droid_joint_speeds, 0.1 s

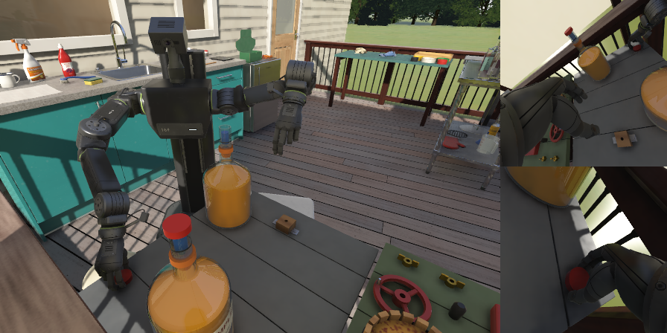R joints 89 7 -117 45 -98 40 -133, 718 -62 14, 0 0 -100, 100 8 0, 42, tips 13 8 105, 20 62 106, 5 64 105, -8 34 56, -18 33 50. L joints 137 67 -117 87 109 -71 -2, 534 376 315, -3 -2 -100, -94 35 2, 52, tips 13 -7 105, 20 -71 106, 6 -71 105, -8 -34 55, -18 -33 50. Torso joints 543. Base. Camera 1178 267 637, -86 3 -51, 3 100 1

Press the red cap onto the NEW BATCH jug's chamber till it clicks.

[0.14, 0.05, 0.01, 0.17, 0.00, 0.10, 0.07, 0.69, 0.009, 0.069, -0.001, -0.008, -0.029, -0.008, -0.003, -0.024, -0.001, 0.000, 0.000, -0.020, -0.001, 0.000, -0.020, 0.00, 0.00, 0.00, 0.00, 0.00, 0.00, 0.00, 0.35, 0.000, 0.000, 0.000, 0.000, 0.000, 0.000, 0.000, 0.000, 0.000, 0.000, 0.000, 0.000, 0.000, 0.000, 0.000, 0.000, 0.000, 0.000, 0.00]
